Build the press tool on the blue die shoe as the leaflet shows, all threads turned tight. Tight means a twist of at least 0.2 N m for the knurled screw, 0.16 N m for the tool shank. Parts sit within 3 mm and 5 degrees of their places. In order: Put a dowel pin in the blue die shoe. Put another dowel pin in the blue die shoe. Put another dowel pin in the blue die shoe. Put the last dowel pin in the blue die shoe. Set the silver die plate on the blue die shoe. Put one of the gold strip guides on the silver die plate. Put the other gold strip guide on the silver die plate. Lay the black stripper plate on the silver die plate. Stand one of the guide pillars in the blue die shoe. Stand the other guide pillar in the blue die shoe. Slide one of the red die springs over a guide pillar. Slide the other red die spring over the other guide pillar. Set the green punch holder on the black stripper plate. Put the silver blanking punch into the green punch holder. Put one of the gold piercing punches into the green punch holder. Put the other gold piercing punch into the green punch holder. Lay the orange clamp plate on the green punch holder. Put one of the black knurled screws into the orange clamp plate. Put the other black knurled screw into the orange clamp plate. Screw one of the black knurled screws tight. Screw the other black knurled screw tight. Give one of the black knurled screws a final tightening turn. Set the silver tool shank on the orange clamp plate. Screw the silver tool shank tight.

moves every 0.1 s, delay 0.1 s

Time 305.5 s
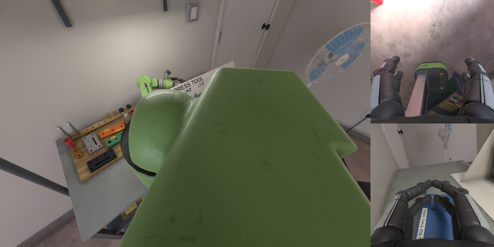C549 R496623442587527540542500409000t518494646i518507646m482510647r482490647e468601345 L479649086500600500402500521126t518574647i518426647m482426647r482574647e481611159 E417549

R500502499
R500502499
hold
R501500499
R501500499
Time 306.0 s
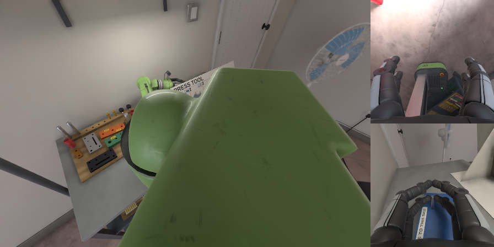C549 R496625442587527540542500409000t518494646i518507646m482510647r482490647e468602345 L479649086500600500402500521126t518574647i518426647m482426647r482574647e481611159 E417549

hold
hold
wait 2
R501501499
R501503499
R500504499
